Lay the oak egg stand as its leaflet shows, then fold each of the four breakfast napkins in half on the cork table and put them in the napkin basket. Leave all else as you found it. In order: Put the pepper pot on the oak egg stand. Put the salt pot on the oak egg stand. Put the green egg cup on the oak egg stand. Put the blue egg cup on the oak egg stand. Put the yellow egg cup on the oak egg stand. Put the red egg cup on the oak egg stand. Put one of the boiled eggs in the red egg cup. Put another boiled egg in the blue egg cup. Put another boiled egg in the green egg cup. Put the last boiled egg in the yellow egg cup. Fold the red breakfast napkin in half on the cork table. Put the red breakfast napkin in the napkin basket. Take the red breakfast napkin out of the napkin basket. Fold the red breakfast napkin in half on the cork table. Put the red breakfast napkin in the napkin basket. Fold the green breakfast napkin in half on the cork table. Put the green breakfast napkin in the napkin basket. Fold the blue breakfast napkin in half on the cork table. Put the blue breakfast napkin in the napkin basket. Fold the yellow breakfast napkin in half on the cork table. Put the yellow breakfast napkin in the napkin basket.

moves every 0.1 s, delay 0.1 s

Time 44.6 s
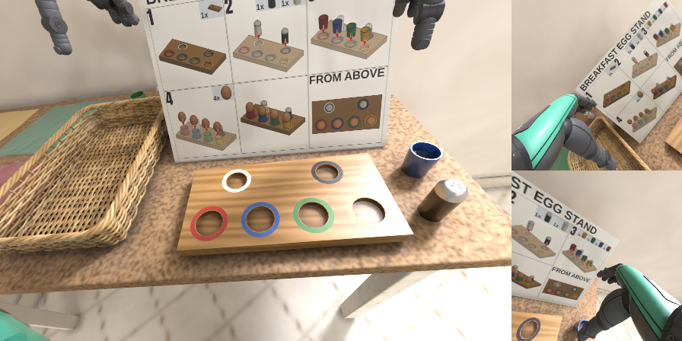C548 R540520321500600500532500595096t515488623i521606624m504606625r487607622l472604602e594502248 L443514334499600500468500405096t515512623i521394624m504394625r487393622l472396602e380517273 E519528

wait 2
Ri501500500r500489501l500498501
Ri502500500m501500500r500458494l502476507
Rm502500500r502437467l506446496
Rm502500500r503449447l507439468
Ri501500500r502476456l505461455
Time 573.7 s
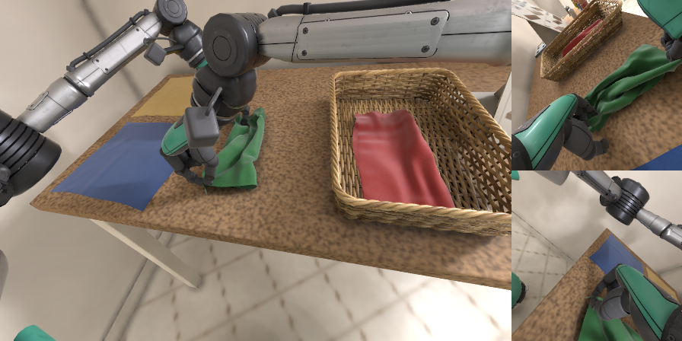C547 R465565309500600500401500515000t514541623i517555624m507545563r490543556l478542551e563515267 L473569358484599504404483522028t515482624i515422626m506456574r490460566l479461560e406535302 E522528

R489499502501504500500e491503503 L489501503i500504499
R491499501500503500500 L491501502
R494500501 L493501501
R497500501501501500500 Li501502500
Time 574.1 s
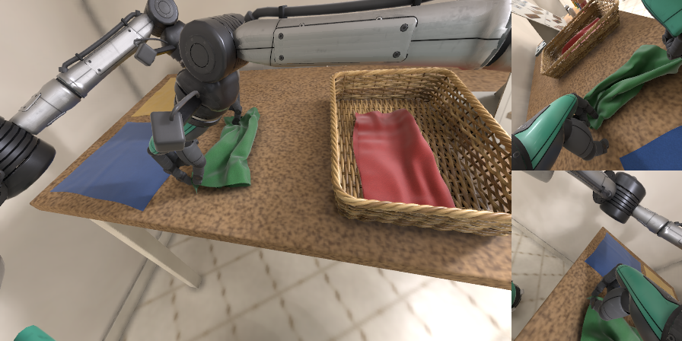C547 R460564309500600500402500521000t514541623i517555624m507545563r490543556l478542551e559515268 L469569359484599504404483522027t515482624i514425625m506456574r490460566l479461560e404535301 E522528

hold
L499501500
hold
hold
L500501500499500499500t500494500i500506500
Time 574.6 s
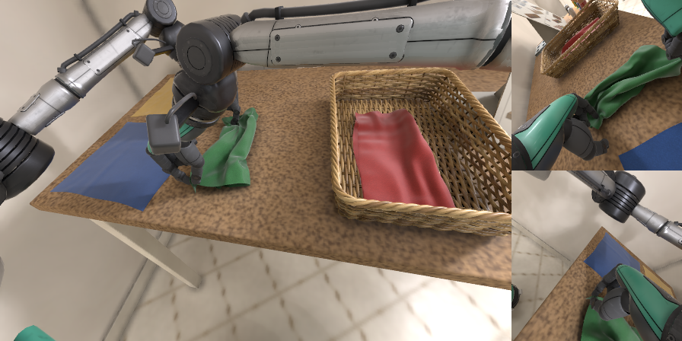C547 R460565310500600501403500522000t514541623i517555624m507545563r490543556l478542551e558515268 L468569359484599504404483522027t515482624i515424625m506456574r490460566l479461560e404535301 E522528

L500502500499500497500t500489500i500511500
L501502499499500496500t500489500i500511500
L501502499499500495500t500490500i501512500
L501502500499500495500t500496499i501506499
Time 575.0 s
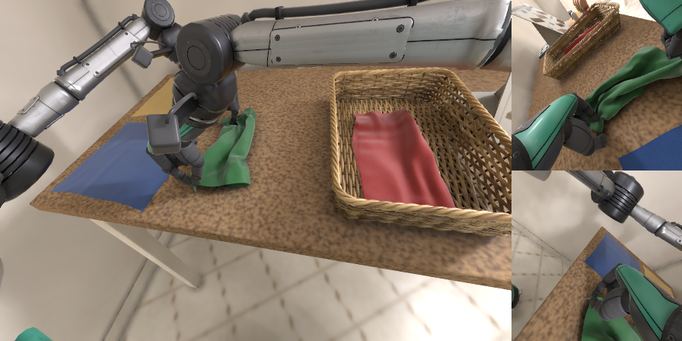C547 R460565310500600501403500522000t514541623i517555624m507545563r490543556l478542551e558515268 L468569359487599503403487522015t515473624i515431625m506456574r490460566l479461560e403535301 E522528

L501502500499500495500t502485496i503517495m500500497r500500498l500500498
L502502499499500496500t500498500i500504500m500500501r499500500l501500500
L502501499t501495499i501507498m500501500
L503500499t501486495i502515494m500500498r500500498l500500498
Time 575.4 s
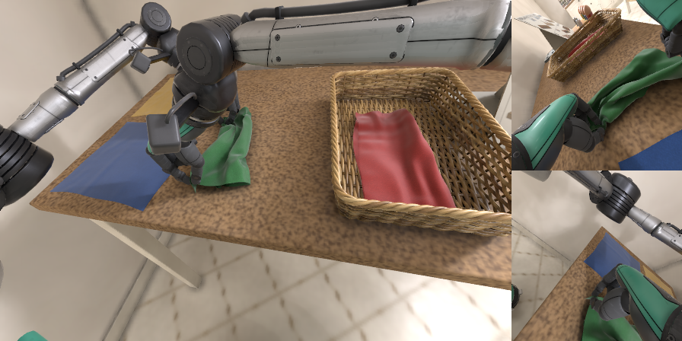C547 R460565310500600500403500522000t514541623i517555624m507545563r490543556l478542551e558515268 L469570359495600501403494522000t516462622i517444623m506456573r490460565l479461559e403537300 E522528

L504500499t502477490i504522489m500500497l500500497
L504500499t502484494i503515494m500500497
L503500499t501488496i502511496m500500497r500500497l501499498
L502500499t500491497i500509497m500500497l501499498
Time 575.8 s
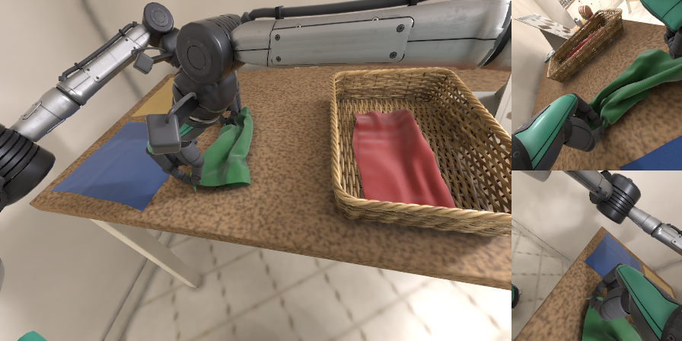C547 R460565310500600501403500522000t514541623i517555624m507545563r490543556l478542551e558515268 L471570358495600501403495522000t517461622i518447623m506457571r490460563l479461557e403537300 E522528

Lt499494498i499506498m500500497r500500497l501499498
Lt499497499i499503499m500500497r500500497l500500498
Lt499499500i500501500m500500497l500500498
Lt499501501i499498501m500499498r500499498l500499498
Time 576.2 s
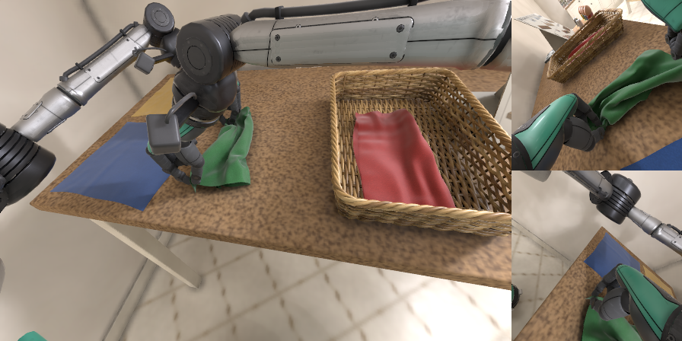C547 R460565310500600501403500522000t514541623i517555624m507545563r490543556l478542551e558515268 L471570358495600501403495522000t516461623i517447623m507456567r490460559l479460554e403537300 E522528

Lm500499500r500498500l500499500
Lm500500502r500499501l500500501
Lm500501503r500500502l500501502
Lt500497499i500502500r500500502l500501502
Lt501492497i501506498m500500499r499500500l501500500
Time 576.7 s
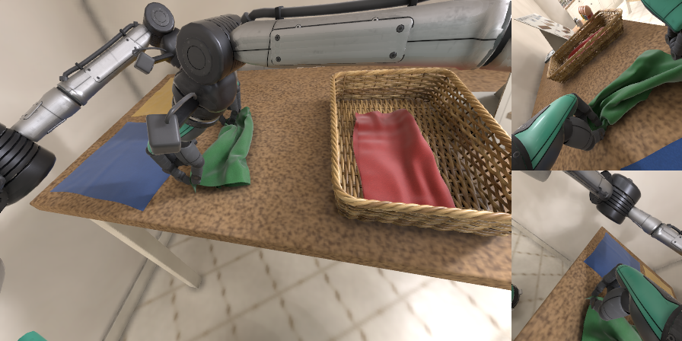C547 R460565310500600501403500522000t514541623i517555624m507545563r490543556l478542551e558515268 L471570358495600501403495522000t515463624i517447624m507456567r490459559l478459554e403537300 E522528

L500500500i501507498m500500497r500499498l500499498
Lt500492498
Lm500500497r500499497l500499498
L500500500m500499498l500499498
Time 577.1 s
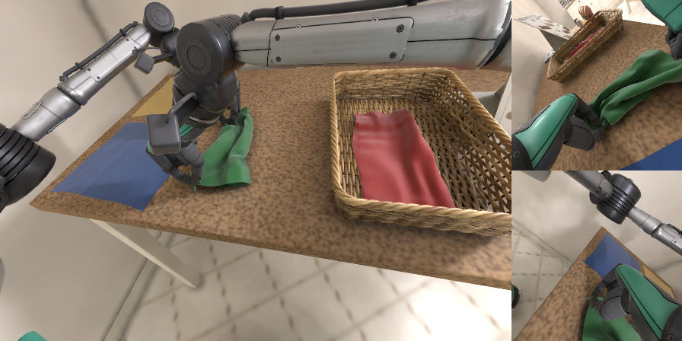C547 R460565310500600501403500522000t514541623i517555624m507545563r490543556l478542551e558515268 L471570358495600501403495522000t516462623i517448624m507456565r490458558l478459553e403537300 E522528

Lt500491497i501507497m500499498
Lr500499499
R500497500 L500496500
R500493500 L500492500
R500489499 L500487500500500499500e500493500
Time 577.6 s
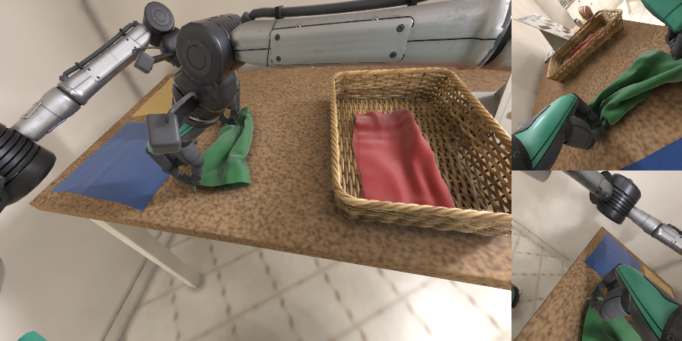C547 R460564310500600500403500522000t514541623i517555624m507545563r490543556l478542551e558515268 L471570358495600501403495522000t516461623i517447624m507455563r490457556l478458551e403537300 E522528

R500487499 L500483500
R500485500 L499479499500500499500
R500483500499500500500 L499478499500500499500
R499482500 L499477500500500498500
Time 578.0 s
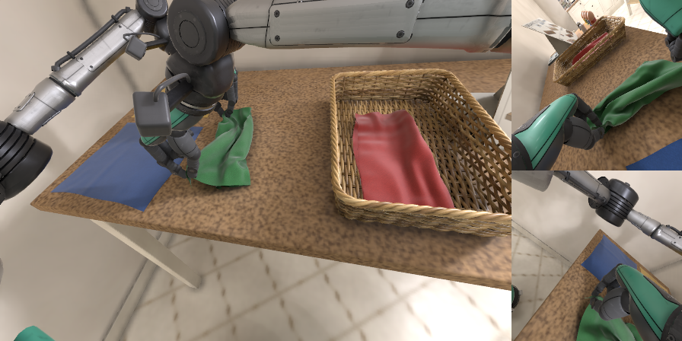C547 R460559310500600501403500522000t514541623i517555624m507545563r490543556l478542551e558513268 L471563358496600501403496522000t515461623i517447624m507455563r490457556l478458551e404534301 E522528

R499482499 L500477500
R500482500 L500477500499500499500
R501482500 L499477500499500499500
R500484500e499491497 L499480500
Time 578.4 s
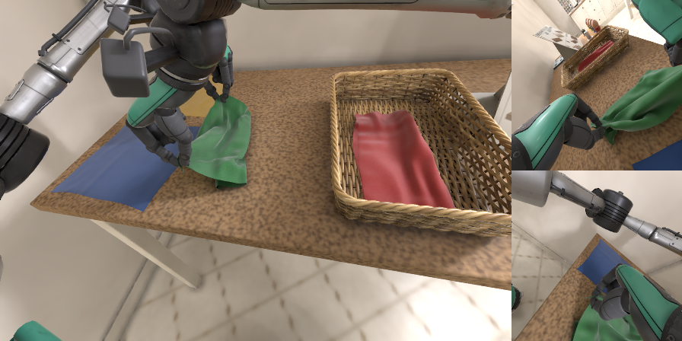C547 R460551310500600500403500522000t514541623i517555624m507545563r490543556l478542551e557511268 L471553358498600501403498522000t515461623i517447624m507455563r490457556l478458551e405532302 E522528

R500487499 L499483500500500499500e502492501
R500490500 L499487499
R500492500 L500489499500500499500
hold
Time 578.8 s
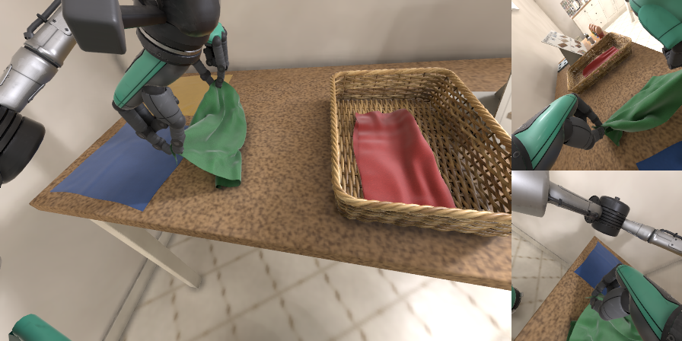C547 R460545310500600500403500522000t514541623i517555624m507545563r490543556l478542551e556507266 L471546358500600500403499522000t515461623i517447624m507455563r490457556l478458551e406528302 E522528

hold
hold
L500499500
R500498499 L500498500
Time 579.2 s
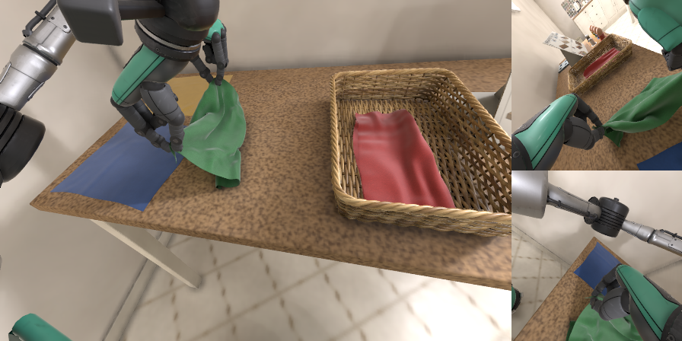C547 R460545310500600500403500522000t514541623i517555624m507545563r490543556l478542551e556507266 L471545358500600500403500522000t515461623i517447624m507455563r490457556l478458551e407528303 E522528

R499495499 L499495500
R499491500 L499491500
R499486500e497490497 L499486500e503498501
R499482500e496484494 L499482499e505491503
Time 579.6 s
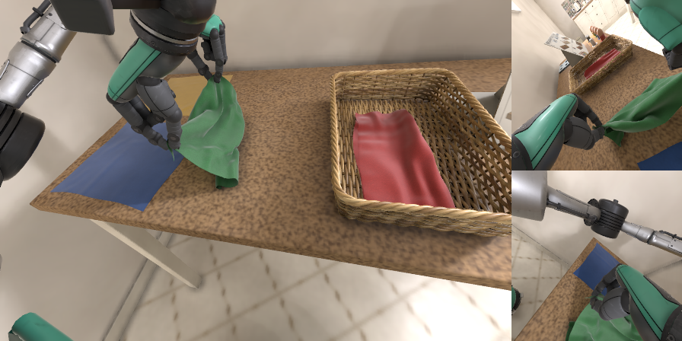C547 R459543310500600500403500522000t514541623i517555624m507545563r490543556l478542551e556506266 L470543358500600500403500522000t515461623i517447624m507455563r490457556l478458551e407528303 E522528

R498478500e493486495 L498478500
R498474500e492488496 L498474499
R498475500e492488495 L498475499
R498475501e491483492 L498474500
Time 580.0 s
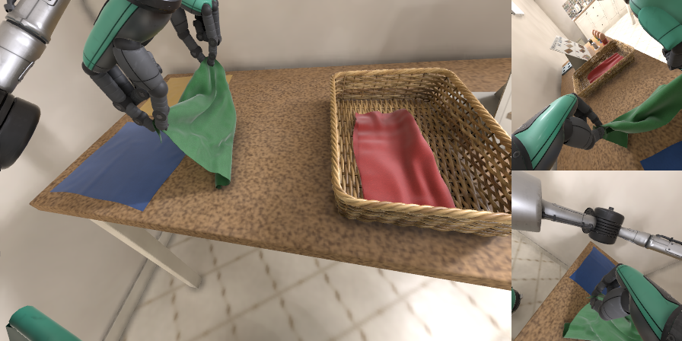C547 R459534310500600500403500522000t514541623i517555624m507545563r490543556l478542551e553500264 L470534359500600500403500522000t515461623i517447624m507455563r490457556l478458551e410523304 E522528

R498475500e491486493 L498474501
R498475500e491489494 L498475500
R498477500e491493496 L498478500
R498481500 L499481500
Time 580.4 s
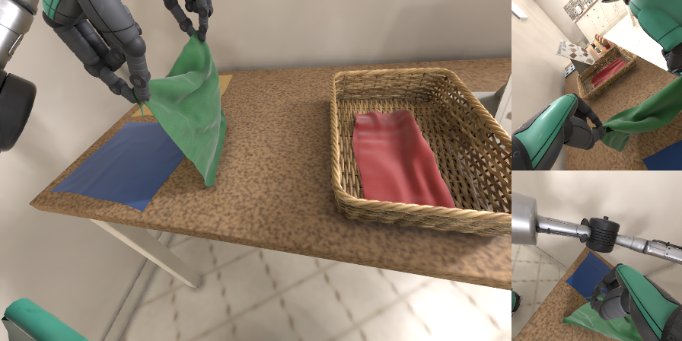C547 R458523310500600500403500522000t514541623i517555624m507545563r490543556l478542551e549494262 L469523359500600500403500522000t515461623i517447624m507455563r490457556l478458551e414518305 E522528

R499486500 L499485500
R499490500 L499490500
R499494500 L500494499
L500498499
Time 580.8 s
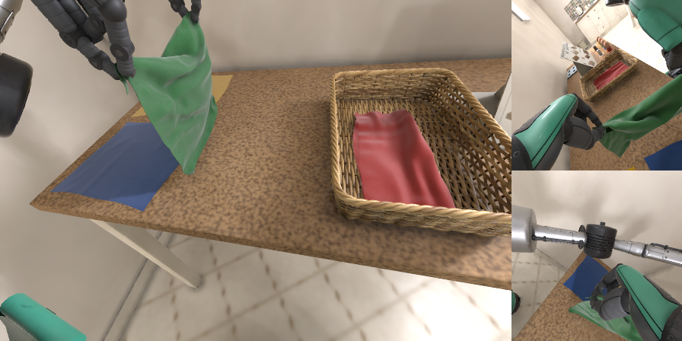C547 R457517310500600500403500522000t514541623i517555624m507545563r490543556l478542551e546493261 L468517359500600500402500522000t515461623i517447624m507455563r490457556l478458551e417514305 E522528

hold
hold
hold
hold
